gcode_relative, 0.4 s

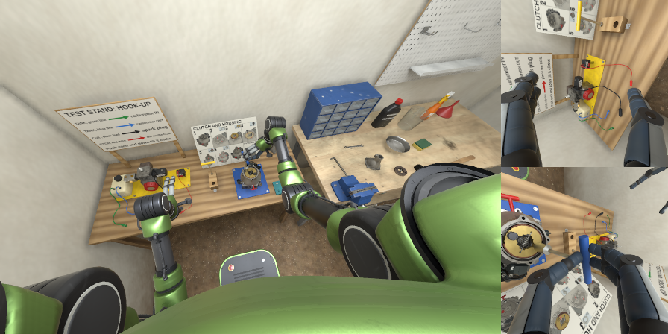R 599 -102 1105, -15 79 -59, -12 58 81, 7, tips 0 -11 144, 12 13 146, -12 13 147. L 448 247 1147, 76 5 -65, -64 -4 -76, 126, tips 0 75 145, 12 -74 147, -12 -74 147. Base. Head -12 58. Camera 102 -14 1833, 52 -11 -85, -21 -98 0

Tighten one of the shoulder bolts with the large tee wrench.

T1 G91 G1 X0.5 Y11.2 Z-0.1 A0.2 B-0.1 C-47.2 S0.0
T2 G91 G1 X-0.4 Y0.0 Z0.2
